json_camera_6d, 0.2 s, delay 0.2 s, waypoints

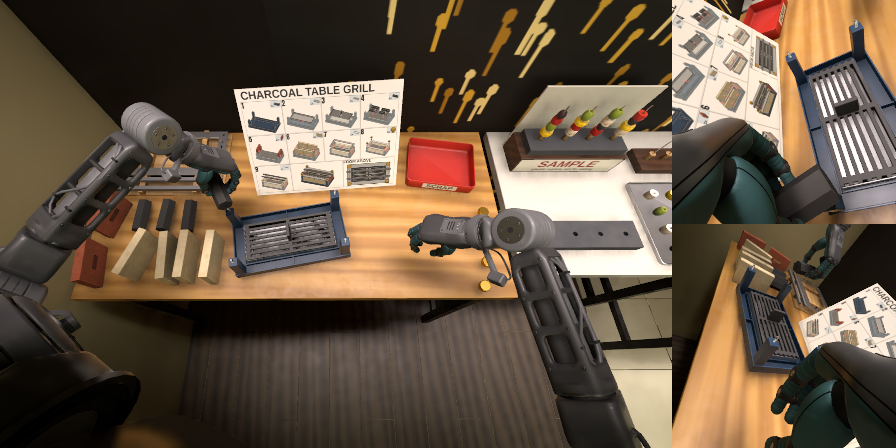R 203 56 699, 0 38 92, -90 -40 17, 20, tips 15 29 124, 24 65 125, 6 64 125, -10 40 66. L -280 -84 744, -27 53 81, -83 30 -48, 29, tips 15 -24 124, 23 -68 126, 6 -68 125, -10 -43 56. Base. Head 35 66. Camera 824, 0 -40 -91
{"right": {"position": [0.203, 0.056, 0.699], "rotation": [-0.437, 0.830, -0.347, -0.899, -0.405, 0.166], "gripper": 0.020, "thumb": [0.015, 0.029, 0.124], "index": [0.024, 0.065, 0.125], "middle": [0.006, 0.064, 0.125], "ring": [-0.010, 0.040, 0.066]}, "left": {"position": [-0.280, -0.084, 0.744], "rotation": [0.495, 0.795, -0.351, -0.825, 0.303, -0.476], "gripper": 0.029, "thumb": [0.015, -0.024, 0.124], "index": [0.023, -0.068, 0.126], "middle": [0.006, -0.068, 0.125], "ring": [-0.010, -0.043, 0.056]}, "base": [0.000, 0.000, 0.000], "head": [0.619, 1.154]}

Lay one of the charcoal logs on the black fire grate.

{"right": {"position": [0.203, 0.055, 0.698], "rotation": [-0.441, 0.828, -0.347, -0.898, -0.408, 0.168], "gripper": 0.021, "thumb": [0.016, 0.028, 0.124], "index": [0.023, 0.064, 0.125], "middle": [0.005, 0.064, 0.125], "ring": [-0.010, 0.040, 0.066]}, "left": {"position": [-0.152, -0.063, 0.755], "rotation": [0.959, 0.260, -0.116, -0.271, 0.705, -0.655], "gripper": 0.014, "thumb": [0.016, -0.036, 0.122], "index": [0.023, -0.061, 0.124], "middle": [0.006, -0.063, 0.124], "ring": [-0.010, -0.043, 0.056]}, "base": [0.000, 0.000, 0.000], "head": [0.613, 1.154]}
